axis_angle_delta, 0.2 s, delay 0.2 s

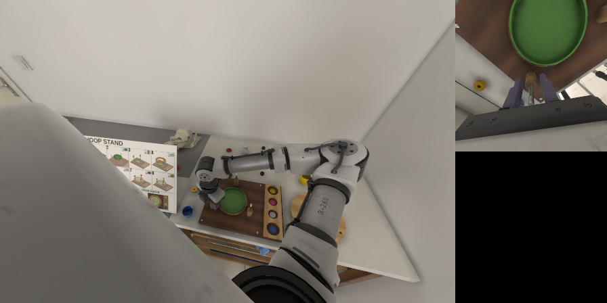R 453 301 48, 1 0 -100, -8 -100 0, 36. Base. Camera 236 51 648, 58 45 -68, 61 -79 0

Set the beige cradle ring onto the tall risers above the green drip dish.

position: -0.1 -0.1 5.6; rotation: 0.91 -0.29 -0.31 0.1; gripper: 5.8
base: 0.0 0.0 0.0
